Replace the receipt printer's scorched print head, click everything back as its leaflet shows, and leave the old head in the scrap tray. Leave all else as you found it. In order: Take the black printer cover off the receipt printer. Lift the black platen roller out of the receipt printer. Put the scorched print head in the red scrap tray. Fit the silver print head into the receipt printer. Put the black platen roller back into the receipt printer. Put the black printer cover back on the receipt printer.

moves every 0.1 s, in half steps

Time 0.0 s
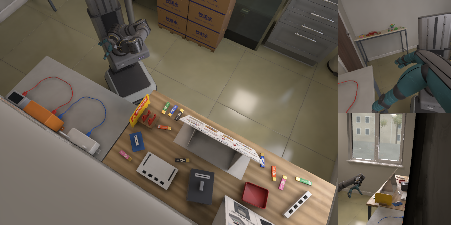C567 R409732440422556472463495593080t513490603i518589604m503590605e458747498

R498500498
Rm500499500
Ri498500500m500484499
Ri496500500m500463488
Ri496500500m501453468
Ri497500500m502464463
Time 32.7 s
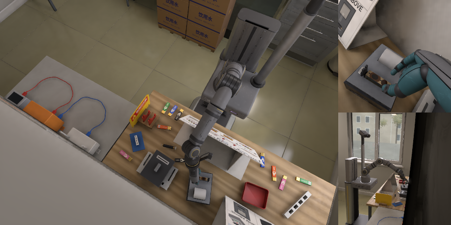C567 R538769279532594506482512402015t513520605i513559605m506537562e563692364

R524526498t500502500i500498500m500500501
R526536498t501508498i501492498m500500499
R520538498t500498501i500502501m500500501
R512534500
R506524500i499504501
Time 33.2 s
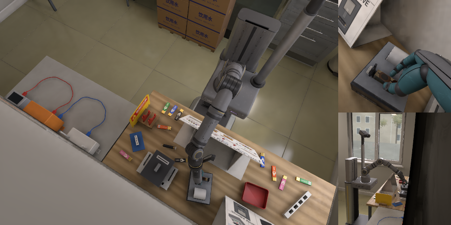C567 R542775278532594506482512402009t513524604i513555605m506537562e564693363

hold
R500506500
Rt500504500i500497500
Rt500506500i500495500
Rt500506500
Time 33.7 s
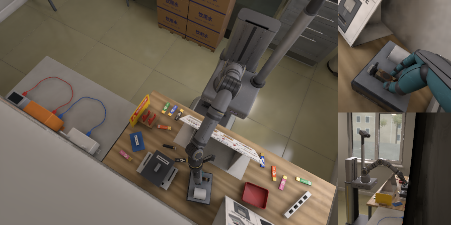C567 R542776278532594506482512402005t513527605i513553605m506537562e563693362

Rt500506500i501495500
Rt500500499
Rt500508497i501493498m500500499
Rt501516494i502486494m500500497
Rt502522491i503481491
Rt502521492i503482492m500500497
Rt501515495i502488496m500500497
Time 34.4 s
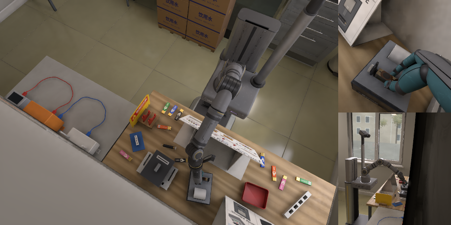C567 R543777278532594506482512402002t513529604i513550605m506537559e563693362

Rt501509497i501493498
Rm500500497
hold
R498492500m500500497
R498482500
R500472500
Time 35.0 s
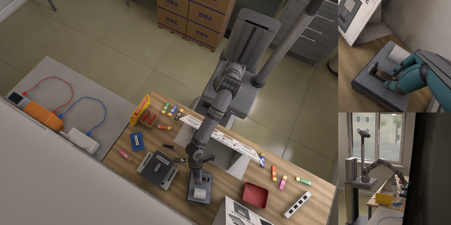C567 R543776278532594506482512402003t513528604i513551605m506537555e563693362

R500464500t501511497i501491497m500501498
R500470502t502513496i502489496
R498484502
R498494502t500506498i501494498
Rt499496502i499503502m499499510
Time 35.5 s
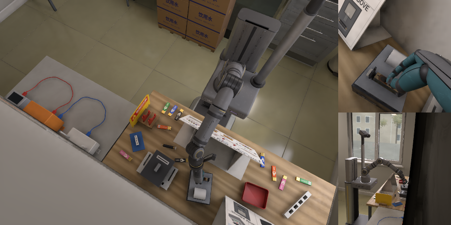C567 R543772278532594506482512402000t514536602i514545603m506538553e564691363

Rt499498502i499501502
Rt500499502i500500502
Rt500502501i501496500
Rt500494500i500504499
Rt500489500i499510499
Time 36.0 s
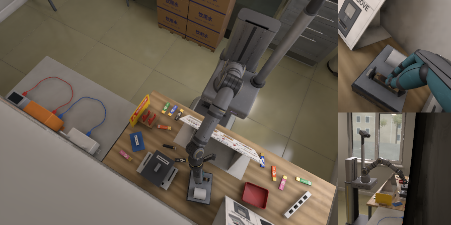C567 R542772278532594506482512402000t513534605i514545605m505537563e564691363

hold
hold
hold
hold
R500500500500500502500
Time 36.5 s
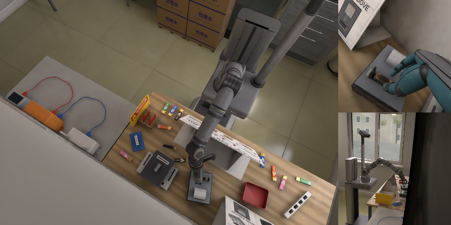C567 R542772278532594506482512402010t513523605i513555605m505537563e564691363

R500508500500498510500
R502516500500498518500
R502528500500498518500
R502530500500498514500
R500524500
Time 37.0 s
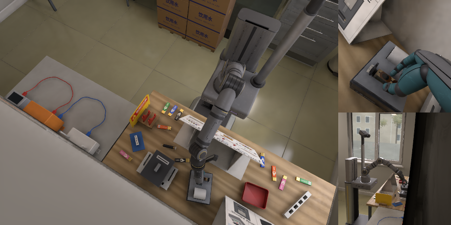C567 R543776278524597506482511402010t513523605i513555605m505537563e566691363

R500514500
R500506500500500502500
R500502502t500505500i500498501
Rt500506500i500497501
Rt500506500i500496500
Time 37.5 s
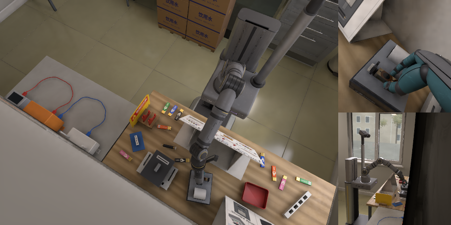C567 R543776278522597506482510402006t513527605i513554606m505537563e566691362

Rt500501500i501494500
Ri501494500
Rt500504499i500498499
Rt501518494i502486494m500500498
Rt503529487i504475487m500500497
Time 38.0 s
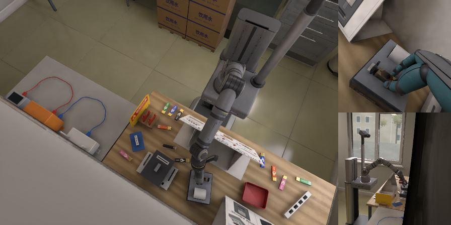C567 R543777278522597506482510402002t513529605i513550605m505537562e566691362

Rt504534482i506470482
Rm500500497
Rt504532483i505471483
Rt503525488i504477489m500500497
Rt504528486i505475487
Rt504531484i505472485m500500497
Rt505533483i506470483
Rt505533482m500500498
Rm500500498
R500500500m500500498
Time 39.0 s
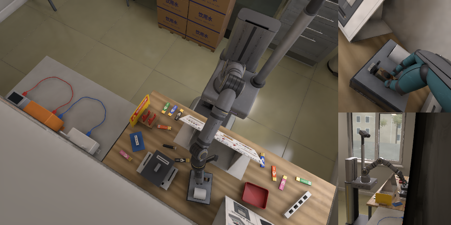C567 R543777278523597506482510402001t513530604i514550605m505537554e566691362

R500498500
R500494500
R500492500t504529486i505474486m500501499
R500488500t503522491i503480491m500501498
R500486500t503518493i503484493
R500486500t503522491i503480491
R500490500t503525489i502477489
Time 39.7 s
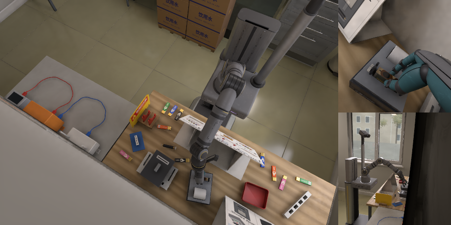C567 R543775278522597506482510402002t514530604i515550605m505538552e567691363

Rt503526488i503475488m500500501
Rt502519493i503483493m501500500
Rt502515494i503486494
hold
Ri503485494
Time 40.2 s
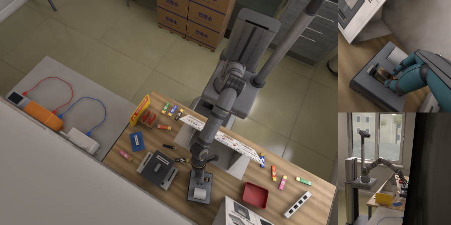C567 R543775278523597506482510402002t513530604i514551605m506538552e567691363

R498492502t501513496i501487496m499500501
R498468502t501510497i500490497
R500442500t501508497i500491497
R506416496500502500500t501507498i501491497
R518410490500504500500t501506498i501492497
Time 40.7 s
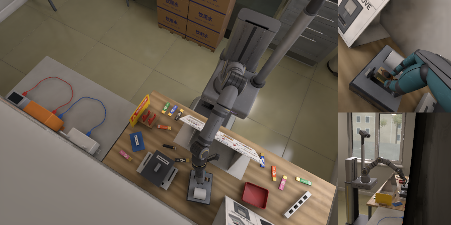C567 R543768278523597506482510402003t513529604i513551605m505538553e568688364

R540424476500510500500i501493498
R562448461500518500500i501494498m500499501
R589472443500524500500
R607490431500530500500t500506499m500499502
R619502423500532500500t500505499
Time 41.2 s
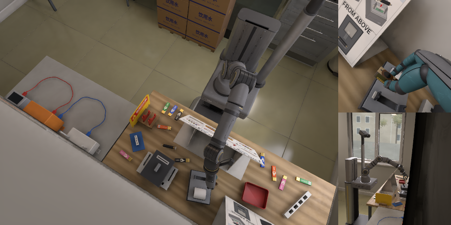C567 R555758271523597504471511405003t513529604i513551605m505537554e577687364

R625504421500534500500i501494499
R627506419498536500500m500500501
R629506421498536500500
R631508429498540502500t501507498i501493498
R633510443498546502500t501508497i501492497
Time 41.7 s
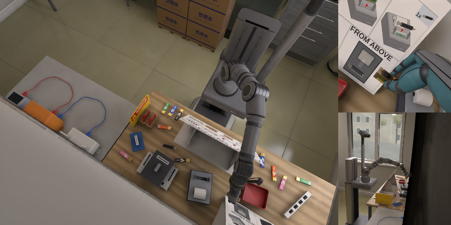C567 R578760255523597499450511414003t513529605i513551606m505537555e593697356

R632512471498554500500t501509497i501491497m500501499
R626514499498560500500t501510497i502490497m500501498
R612520529498564500500t501511497i502489496
R597528545498562500500e594528527
R577544549498554500500t501508498i501491497
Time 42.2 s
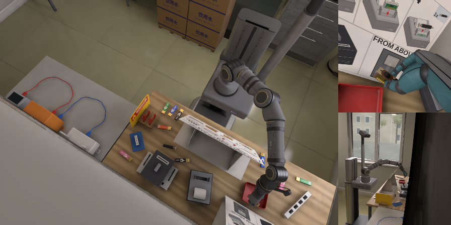C567 R602763254521597490422511438002t513529604i514551605m505538553e610707355

R556558541498544500500
R538572530500530500500
R522582520500520500500t500506498i500495498
R510588512i500495499m500500501
R504586506t500505499m500499502
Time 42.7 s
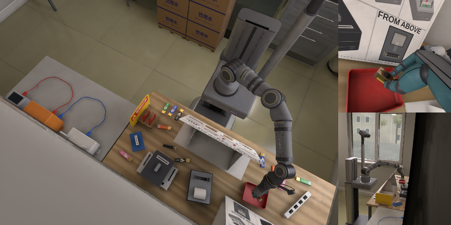C567 R610777260518597486411510456003t513529604i513551605m505538553e619713358

R500578502500502500500
R498564502i501494498
R498542502
hold
hold
